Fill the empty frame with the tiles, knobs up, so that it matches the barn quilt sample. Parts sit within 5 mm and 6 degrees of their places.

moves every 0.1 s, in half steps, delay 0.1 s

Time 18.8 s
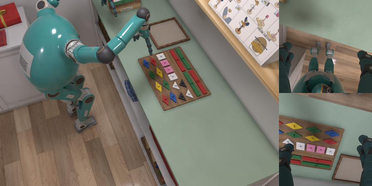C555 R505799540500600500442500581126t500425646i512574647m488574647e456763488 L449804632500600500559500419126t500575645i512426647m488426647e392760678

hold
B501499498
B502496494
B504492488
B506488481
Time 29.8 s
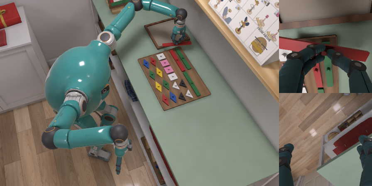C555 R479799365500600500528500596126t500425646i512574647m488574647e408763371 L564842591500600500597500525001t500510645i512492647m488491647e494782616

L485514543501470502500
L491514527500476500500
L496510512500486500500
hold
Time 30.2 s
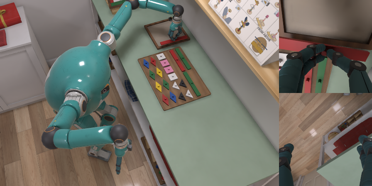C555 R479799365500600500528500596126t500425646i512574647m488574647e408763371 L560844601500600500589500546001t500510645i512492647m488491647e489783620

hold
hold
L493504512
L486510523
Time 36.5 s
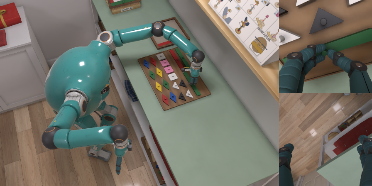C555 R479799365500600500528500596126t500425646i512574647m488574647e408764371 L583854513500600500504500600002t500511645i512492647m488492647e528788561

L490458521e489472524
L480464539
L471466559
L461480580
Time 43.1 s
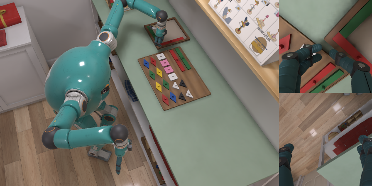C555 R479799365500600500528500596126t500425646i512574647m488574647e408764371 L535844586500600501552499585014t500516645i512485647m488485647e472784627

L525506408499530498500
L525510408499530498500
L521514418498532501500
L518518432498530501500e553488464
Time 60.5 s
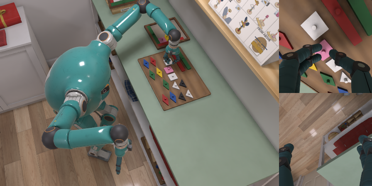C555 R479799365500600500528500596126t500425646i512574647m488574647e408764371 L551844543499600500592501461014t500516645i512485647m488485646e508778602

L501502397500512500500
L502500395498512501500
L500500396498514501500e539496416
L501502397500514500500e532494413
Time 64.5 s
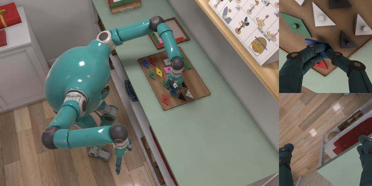C555 R479799365501600500528500596126t500425646i512574647m488574647e408763371 L551845493500600500588500452002t500509646i512492647m488489646e525777562

L493500601500464500500
L493500601502464499500
L492500600503462501500
L491500598501462502500
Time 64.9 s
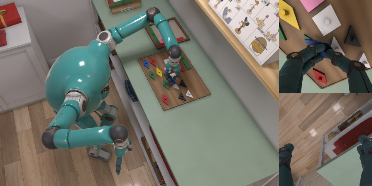C555 R479799365500600500528500596126t500425646i512574647m488574647e408763371 L550845515500600500598500478002t500509646i512492647m488489646e520776582

L492500600500464500500
L493500601500464500500e447498574
L493500601501462502500
L492498600501464502500
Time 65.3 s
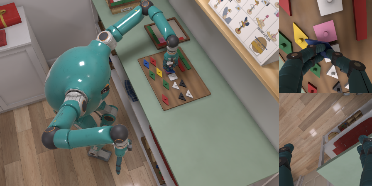C555 R479799365500600500528500596126t500425646i512574647m488574647e408763371 L548845536500600500600500506002t500509646i512492647m488489646e509776599

L492500600503464501500
L492500600502464499500
L492500600500462500500
L492500600500462500500
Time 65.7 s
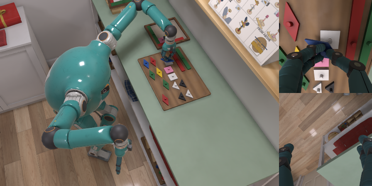C555 R479799365500600500528500596126t500425646i512574647m488574647e408764371 L546845558500600500594500533002t500509646i512492647m488489646e497779613

L494500599500464500500
L492498600501464502500
L492498600501464502500
L492500600502462499500
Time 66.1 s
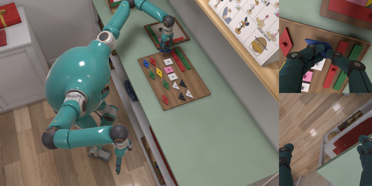C555 R479799365500600500528500596126t500425646i512574647m488574647e408764371 L544845579500600500582501558002t500509646i512492647m488489646e484782622

L492500600502462499500
L492500600500464500500e455514519
L492500600500464500500e460514516
L493500597502464499500e465512513
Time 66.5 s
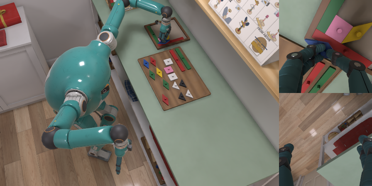C555 R479799365500600500528500596126t500425646i512574647m488574647e408764371 L542844601500600500563500578002t500509646i512492647m488489646e473784627

L493504590503462501500
L495510574500464500500
L497514552500470500500
L499514532500476500500
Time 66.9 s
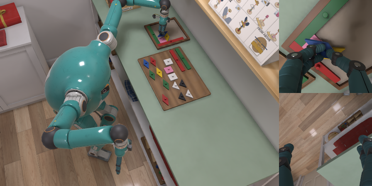C555 R479799365500600500528500596126t500425646i512574647m488574647e408764371 L541846620500600500539500592002t500509646i512492647m488489646e467786629

L500510514
L500504504502496499500
L500500500
hold
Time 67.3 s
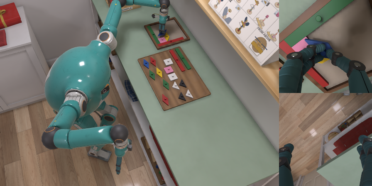C555 R479799365500600500528500596126t500425646i512574647m488574647e408764371 L540848624500600500529500596002t500509646i512492647m488489646e467786629

hold
L499508498
L499518498500498500500
L499524498
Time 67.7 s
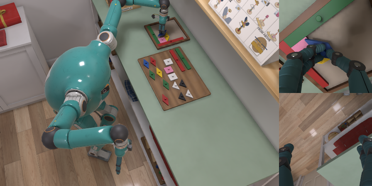C555 R479799365500600500528500596126t500425646i512574647m488574647e408764371 L540849624500600500529500596002t500509646i512492647m488489646e466786629

L502524499
L502520499
L499514498
L498508497
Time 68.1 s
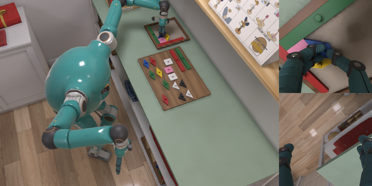C555 R479799365500600500528500596126t500425646i512574647m488574647e408764371 L540853624500600500528500596002t500509646i512492647m488489646e467786629

L501504497
Lt500500499i500499500m500499500
L500498500t500504500i500496500m500498500
Lt500506500i500494500m500496500
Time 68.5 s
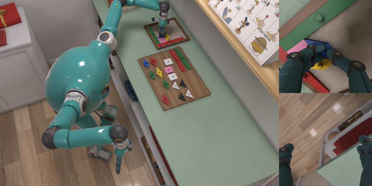C555 R479799365500600500528500596126t500425646i512574647m488574647e408764371 L540854623500600500528500596003t500510645i512491647m488489646e467786629

Lt500506500i500494500
hold
Li500498500
L500498500
L500486500
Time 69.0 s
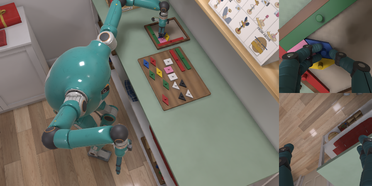C555 R479799365500600500528500596126t500425646i512574647m488574647e408764371 L540854623500600500528500596014t500516645i512485647m488485646e467786629

L501472497
L501464490500502500500e501506502
L505460478500504500500
L510468456500506500500
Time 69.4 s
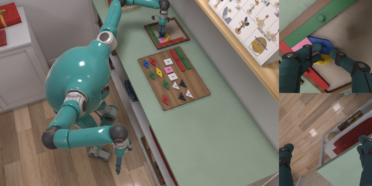C555 R479799365500600500528500596126t500425646i512574647m488574647e408763371 L540849622500600500528500596014t500516645i512485647m488485646e467786629

L512480433501508502500
L515490412501510502500
L518498401500508500500
L519500396498508501500
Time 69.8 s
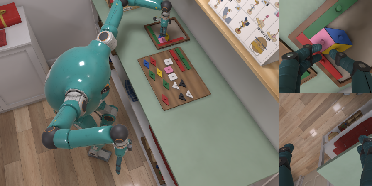C555 R479799365500600500528500596126t500425646i512574647m488574647e408763371 L543844609500600501534499594014t500516645i512485647m488485646e471785627

L519500393498508501500
L519500393500508500500
L519502393500508500500
L519500393497508499500
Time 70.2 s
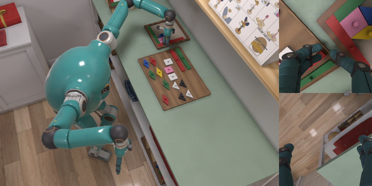C555 R479799365500600500528500596126t500425646i512574647m488574647e408763371 L547844586500600501539499592014t500516645i512485647m488485646e483782622

L519500393497508499500
L519500393500510500500e565482446
L519502393500510500500
L519498393500508500500
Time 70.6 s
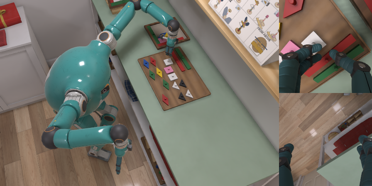C555 R479799365500600500528500596126t500425646i512574647m488574647e408763371 L552844563500600500545500589014t500516645i512485647m488485646e497779613

L519500396498508501500
L520500394499508498500
L519502393499508498500
L519500393500508500500e551492416
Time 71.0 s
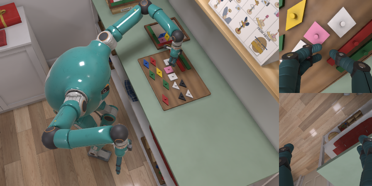C555 R479799365500600500528500596126t500425646i512574647m488574647e408763371 L556844541500600500551500586014t500516645i512485647m488485646e511777598

L518500394498508501500e544490413
L519500393499508498500
L519502393499508498500
L519506396500508500500
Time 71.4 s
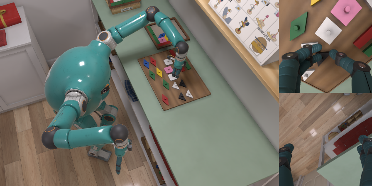C555 R479799365500600500528500596126t500425646i512574647m488574647e408763371 L560844517500600500556500583014t500516645i512485647m488485646e521776579

L517510397500508500500
L516514407499508498500
L514518422497508499500
L511518446498508501500
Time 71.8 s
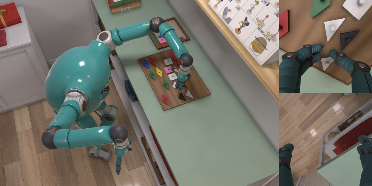C555 R479799365500600500528500596126t500425646i512574647m488574647e408763371 L564846495500600501560500580014t500516645i512485647m488485646e526779558

L506516465500506500500
L504508483
hold
hold
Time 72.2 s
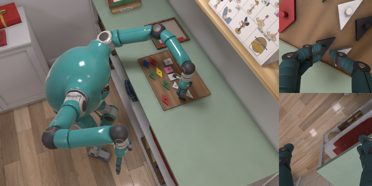C555 R479799365500600500528500596126t500425646i512574647m488574647e408763371 L566849487499600500564500577014t500516645i512485647m488485646e527782549

hold
L500506500
L500512500
L500520500
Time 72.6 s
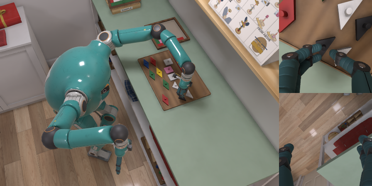C555 R479799365500600500528500596126t500425646i512574647m488574647e408763371 L566849487500600500564500577014t500516645i512485647m488485646e527782549

L500524500t500496500i500505500m500504500
L498522501
L500514500t500496500i500505500m500505500
Lt500496500i500506500m500505500
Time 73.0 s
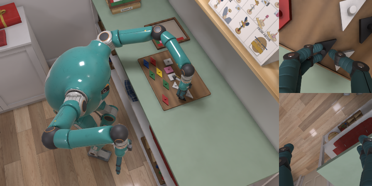C555 R479799365500600500528500596126t500425646i512574647m488574647e408763371 L566854487500600500564500577009t500514645i512488647m488487646e528784549

Lt500496500i500506500m500505500
Lt500496500i500506500m500505500
Lt500499499i500502499m500501499
L500500500t500499499
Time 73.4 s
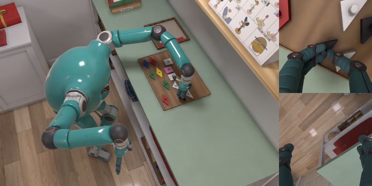C555 R479799365500600500528500596126t500425646i512574647m488574647e408763371 L566854487500600500564500577001t500511646i512493647m488492647e528785549

L500488500
L499474503500502500500
L499462510499508498500
L498458523500518500500
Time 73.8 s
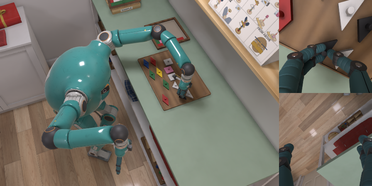C555 R479799365500600500528500596126t500425646i512574647m488574647e408763371 L566851487500600500565500576002t500511645i512493647m488491646e528783550

L497466544500526500500
L497480566500532500500e492484562
L497490588500534500500e486486582
L493496601500534500500e481490593
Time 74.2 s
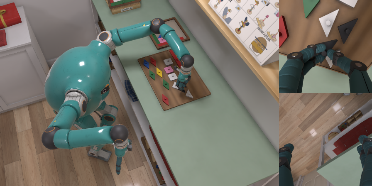C555 R479800365500600500528500596126t500425646i512574647m488574647e408764371 L565845498500600500579500562002t500511645i512493647m488491646e526779559

L493498609500534500500
L493500609501534502500
L495500608501534502500
L495500608500534500500
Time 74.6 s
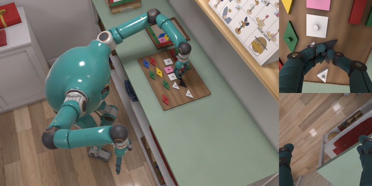C555 R479799365500600500528500596126t500425646i512574647m488574647e408764371 L564844521500600500592500540002t500511645i512493647m488491646e521778579

L493500609500534500500
L492500607500534500500
L494500606500536500500
L494500606501536502500e452500559
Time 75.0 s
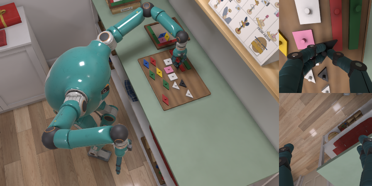C555 R479799365500600500528500596126t500425646i512574647m488574647e408764371 L562844545500600500599500515002t500511645i512493647m488491646e513780597

L495500608501534502500
L495500608500534500500
L493500609502534499500
L493500609502534499500
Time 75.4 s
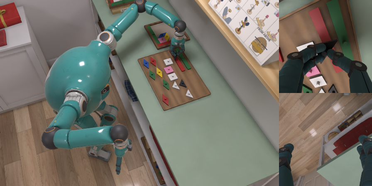C555 R479799365500600500528500596126t500425646i512574647m488574647e408764371 L561845568500600500599500490002t500511645i512493647m488491646e502781609

L493500609500534500500
L494500606500536500500
L494500606502536499500
L494500606502534499500
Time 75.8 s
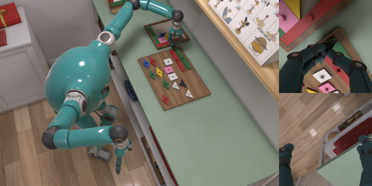C555 R479799365500600500528500596126t500425646i512574647m488574647e408764371 L559844591500600500594500465002t500511645i512493647m488491646e491782618

L495504596500534500500
L496510579500534500500
L498514556500530500500
L498514534502522499500
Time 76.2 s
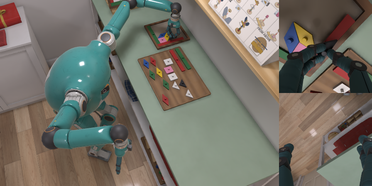C555 R479799365500600500528500596126t500425646i512574647m488574647e408764371 L558846610500600500582500443002t500511645i512493647m488491646e485783622

L498510515502512499500
hold
L500500500500502500500
hold
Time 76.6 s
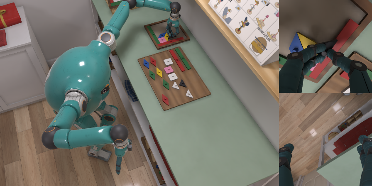C555 R479799365500600500528500596126t500425646i512574647m488574647e408764371 L557847613500600500577500437002t500511645i512493647m488491646e484783622

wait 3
L501500497
hold
L502500499
hold
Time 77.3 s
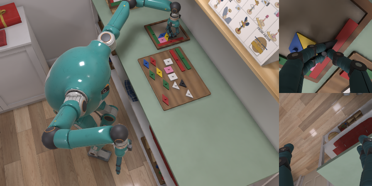C555 R479799365500600500528500596126t500425646i512574647m488574647e408764371 L557847613500600500577500436002t500511645i512493647m488491646e484783622

hold
hold
L498510501
L497518502500502500500
L498524501
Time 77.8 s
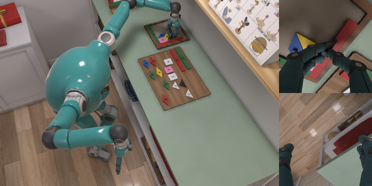C555 R479799365500600500528500596126t500425646i512574647m488574647e408764371 L557848613500600500577500436002t500511645i512493647m488491646e484783622

L498526501
L499522498
L498514497
L495508496
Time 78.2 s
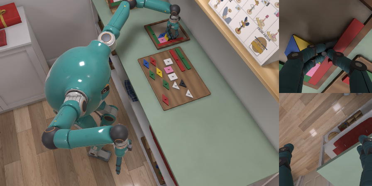C555 R479799365500600500528500596126t500425646i512574647m488574647e408764371 L557853613500600500577500436002t500511645i512493647m488491646e484784622

L493504497m500501500
Lt500500499i500499500m500499500
L497500499t500503500i500495500m500496500
Lt500505500i500493500m500494500
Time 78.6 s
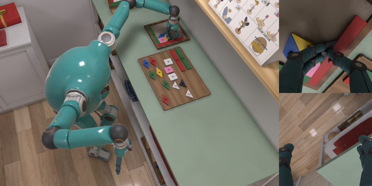C555 R479799365500600500528500596126t500425646i512574647m488574647e408764371 L556854613500600500576500436002t500511645i512493646m488491646e484784623

Li500492500
Lt500504500i500495500
Lt500501500i500498500
L500496500
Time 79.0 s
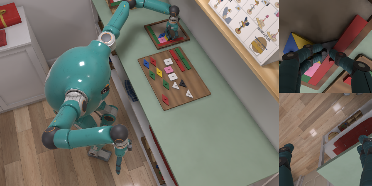C555 R479799365500600500528500596126t500425646i512574647m488574647e408764371 L556854613500600500576500436013t500516645i512485646m488486646e483784623

L500486500
L502472499
L504462491500504500500
L505460478500508500500
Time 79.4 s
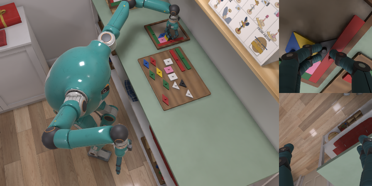C555 R479799365500600500528500596126t500425646i512574647m488574647e408764371 L556851613500600500576500436014t500516645i512485646m488485646e483784623

L507468455500510500500
L509478435500512500500
L514490415501514502500
L517498404501514502500e542492473
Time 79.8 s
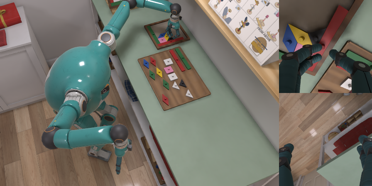C555 R479799365500600500528500596126t500425646i512574647m488574647e408764371 L558844604500600500572500430014t500516645i512485646m488485646e486783621

L519500396498514501500
L518498394497514499500
L516502395500514500500
L517502397500514500500
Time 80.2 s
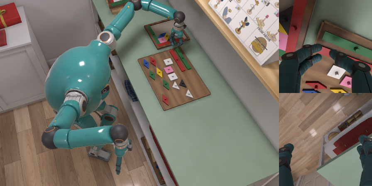C555 R479799365500600500528500596126t500425646i512574647m488574647e408763371 L562844582500600500564500423014t500516645i512485646m488485646e495782615

L519500396500514500500
L519500396500514500500e552490443
L518500394500514500500
L516500395500514500500
